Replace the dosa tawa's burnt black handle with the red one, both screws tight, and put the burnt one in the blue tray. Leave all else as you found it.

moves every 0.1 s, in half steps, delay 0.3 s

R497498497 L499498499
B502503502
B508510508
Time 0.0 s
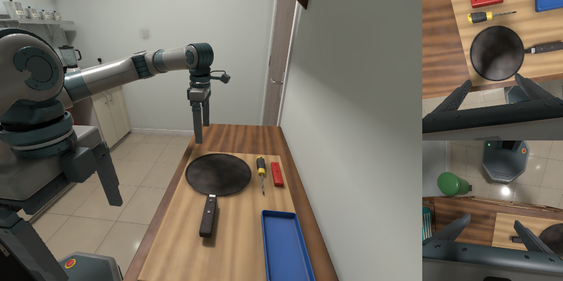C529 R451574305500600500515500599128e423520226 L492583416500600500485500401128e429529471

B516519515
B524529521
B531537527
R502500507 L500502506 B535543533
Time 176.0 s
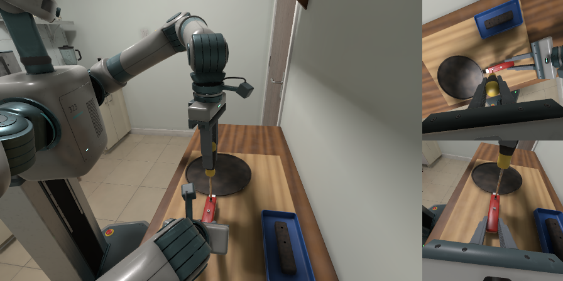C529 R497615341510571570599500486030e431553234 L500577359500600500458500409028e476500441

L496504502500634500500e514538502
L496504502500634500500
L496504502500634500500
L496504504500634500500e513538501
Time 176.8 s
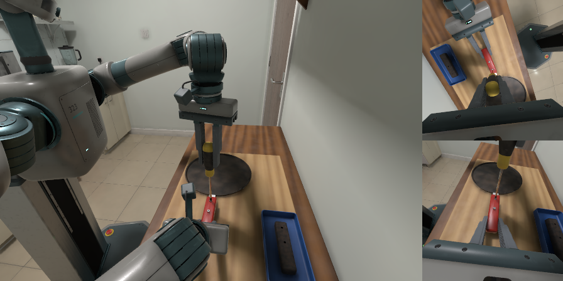C529 R497615341510571570599500486030e432553234 L499577359500600500411500546028e481512442

L499504504500636500500e508532497
L499504504500636500500
L499504504500630500500e506524500
L499504504500592500500
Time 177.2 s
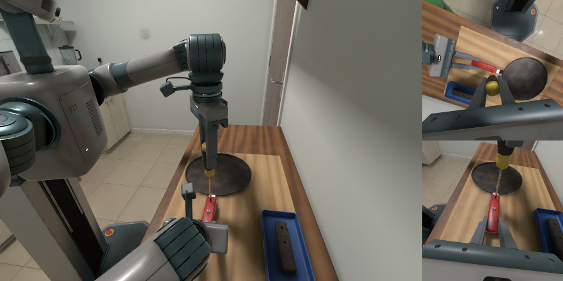C529 R497615341510571570599500486030e432553234 L499577359500600500472500596028e483517443

hold
hold
L497504503500508500500
hold
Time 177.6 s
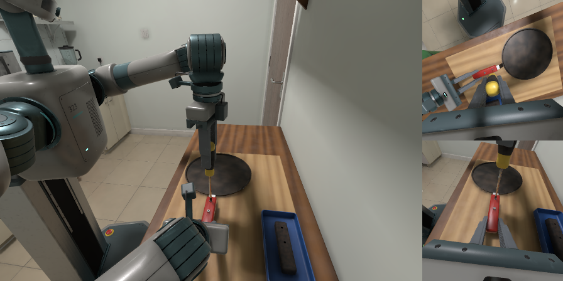C529 R497615341510571569599500486030e432553234 L499577360500600500537500593028e484520443

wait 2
L499504501500496500500
L499500501500488500500
L499492501500486500500
L497484503
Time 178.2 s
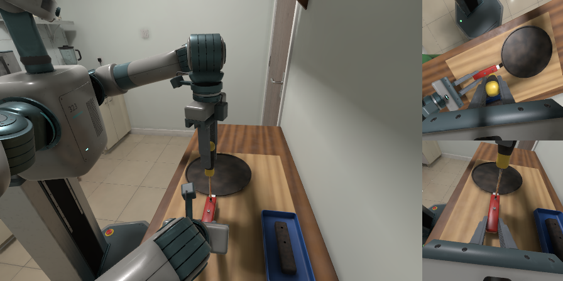C529 R497615341510571570599500486030e432553234 L499577360500600500540500592028e484521443

L497476503
L496476499500498500500
L496484480500484500500
L493494461500468500500
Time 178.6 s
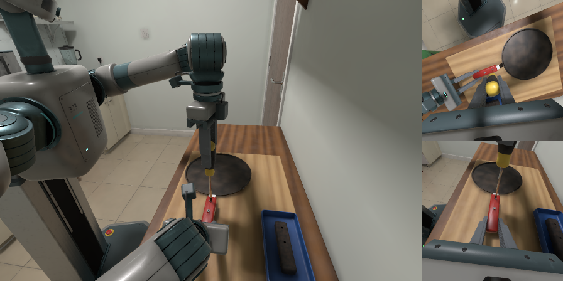C529 R497615341510571570599500486030e431553234 L499576360500600500534500594028e484520443

L489500447500460500500
L489500447500452497500e486488447
L493500464500428497500e488486459
L495498482499402499500e491482481
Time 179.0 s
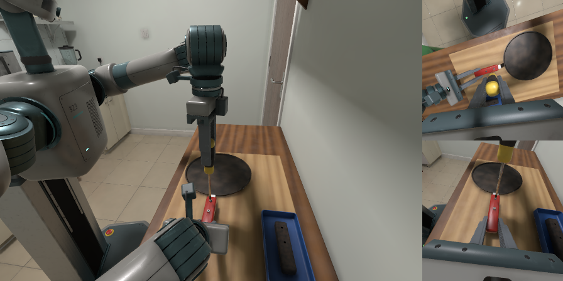C529 R497615341510571570599500486030e431553234 L499573357499600500525500597028e483519439

L498498496499384499500e493482493
L497498500500378500500
L499498501500378500500e493480493
L500496500500376500500
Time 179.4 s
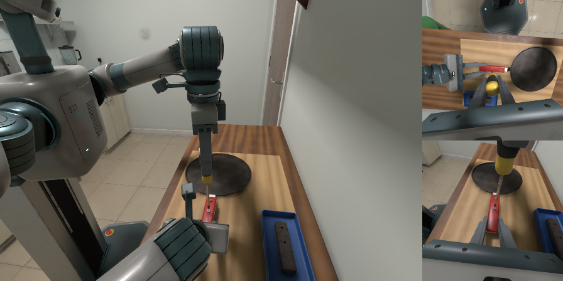C529 R497615341510571570599500486030e432553234 L498574349500600500483500599028e481516432

L500496500500376500500e490474493
L499498501500376500500
L499498501500376500500
L499498501500376500500e488476495
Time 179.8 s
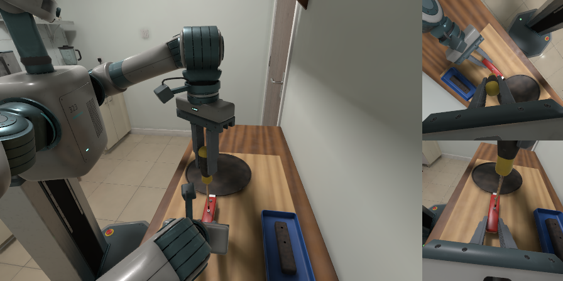C529 R497615341510571570599500486030e432553234 L498574349500600500420500560028e480512432

L500496503500376500500
L500496503500376500500e485470492
L500498503500376500500
L499498504500376500500
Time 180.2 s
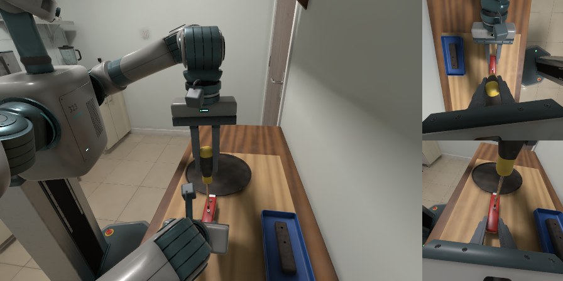C529 R497615341510571570599500486030e432553234 L498574349500600500401500488028e478508432

L499498504500376500500e484470491
L499498504500376500500
L499496504500376500500
L497496503499376499500e481468488
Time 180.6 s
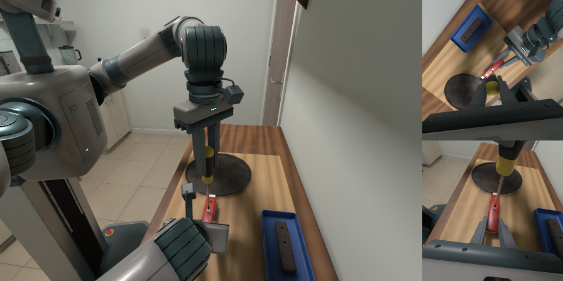C529 R497615341510571570599500486030e432553234 L498574349500600501437500422028e476502431

L497496503499376499500
L497498503500376500500e475464483
L496498504500376500500
L497498503500382500500
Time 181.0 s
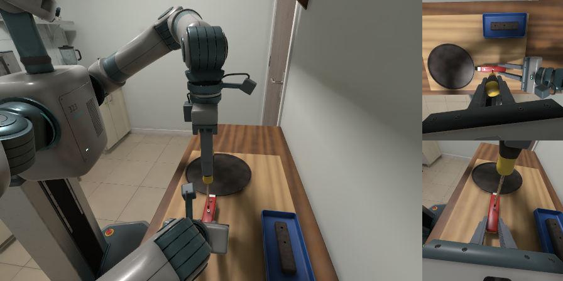C529 R497615341510571570599500486030e432553234 L498574349499600500509500400028e472496430

L497502503500418500500
L497510503
L497512503
L497514503500506500500
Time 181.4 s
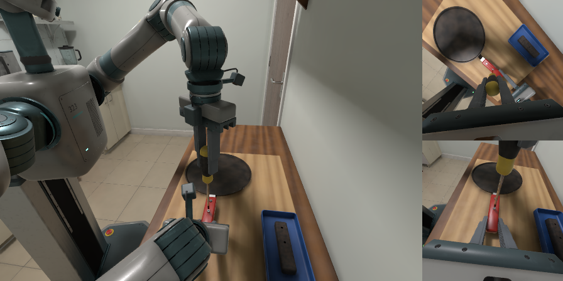C529 R497615341510571570599500486030e432553234 L498574350499600500575500434028e468489428

L499508501499546499500e510518498
L499504501500590500500e519530503
L499504501500622500500
L500504500500634500500
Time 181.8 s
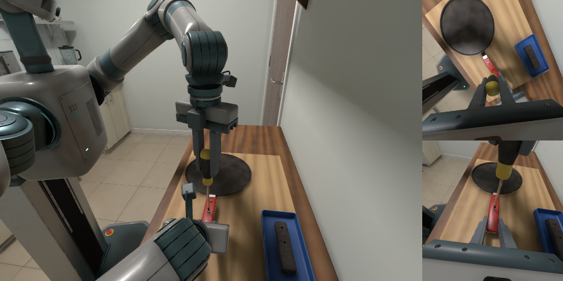C529 R497615341510571570599500486030e432553234 L498576350499600500585500448028e468489427

L499504501500636500500e529548510
L499504501500636500500
L497504500500636500500e522542506
L497504500500638500500
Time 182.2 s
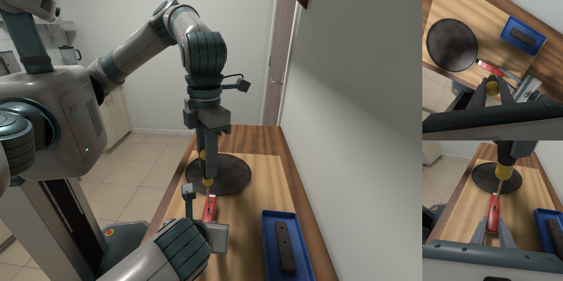C529 R497615341510571570599500486030e432553234 L498576349500600500538500407028e471494429

L497504500500638500500e520542502
L497504500500638500500
L496504502500636500500e517540502
L496504502500636500500
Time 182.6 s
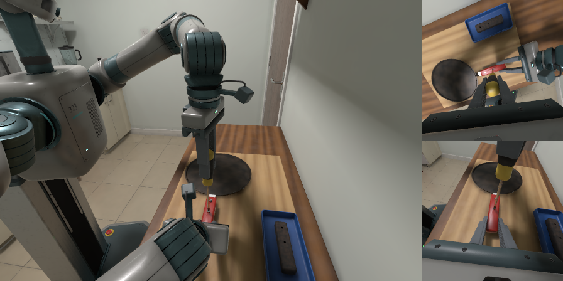C529 R497615341510571570599500486030e432553234 L498576349500600500457500410028e475501431

L497504503500638500500e513534501
L497504503500638500500
L497504503500638500500
L496504504500636500500e511534499
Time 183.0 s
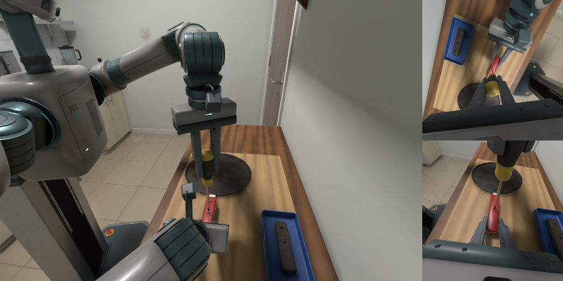C529 R497615341510571570599500486030e432553234 L498576349500600500404501472028e478507432

L496504504500636500500
L496504504500638500500e508528500
L496504504500638500500
L499504504500638500500
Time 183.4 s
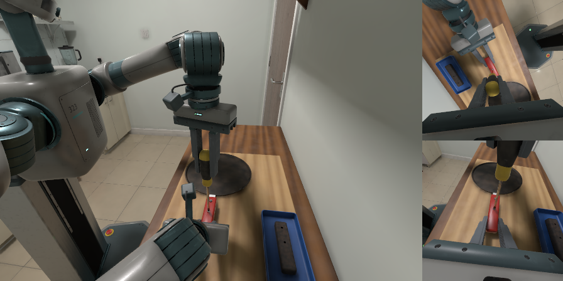C529 R497615341510571570599500486030e432553234 L498576349500600500415500553028e480513432

L499504504500636500500e507528498
L499504504500636500500
L499504504500636500500
L499504504500630500500e504522498
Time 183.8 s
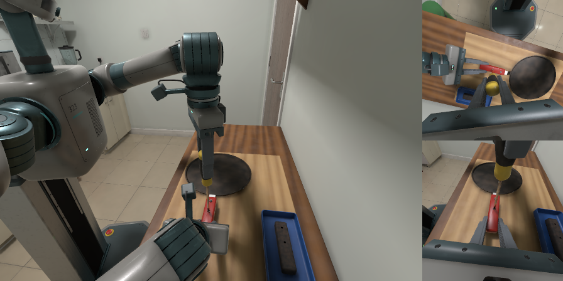C529 R497615341510571570599500486030e432553234 L497576349500600500482500598028e481517433

L499504504500592500500
hold
L497504503500516500500
hold
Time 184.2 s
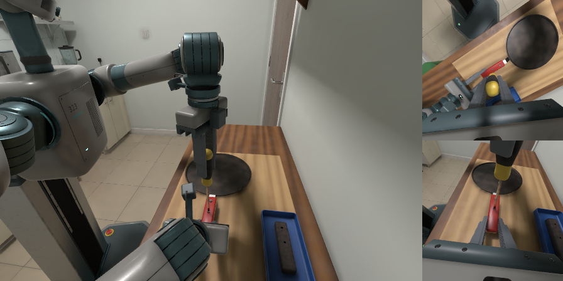C529 R497615341510571570599500486030e432553234 L498576349500600500560500580028e482521433

hold
L499496501
L499488501500492500500
L499488501500454500500
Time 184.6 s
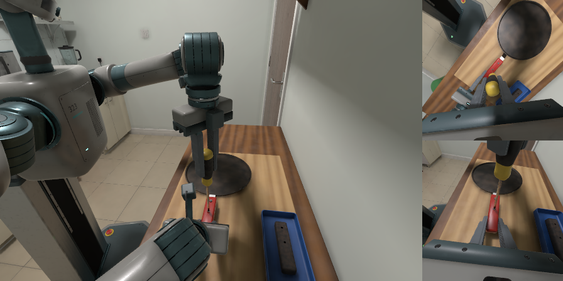C529 R497615341510571570599500486030e432553234 L498576350500600500575500566028e483521433

L496490502500410500500e496484496
L496496502500378500500e494480497
L497496500500368500500
L497496500500366500500
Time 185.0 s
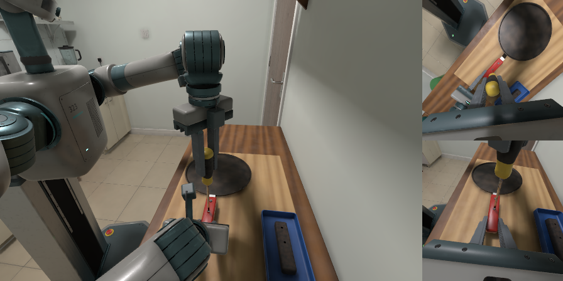C529 R497615341510571570599500486030e431553234 L498575350500600500569500572028e482521433

L497496500500366500500e493478493
L499498499500364500500
L499496499501364499500
L500498500500364500500e491476492
